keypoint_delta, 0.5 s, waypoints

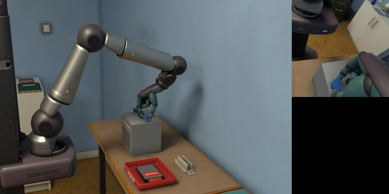R 6 482 1335, -4 99 -13, -93 1 36, 11, tips 15 28 124, 15 62 125, 7 45 63, -10 43 56, -22 41 51. Camera 1493, 0 29 96, 100 -1 0

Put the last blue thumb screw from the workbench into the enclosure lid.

R500507501489500504510500496t501510497i501490497m500500500r500500500l500500500
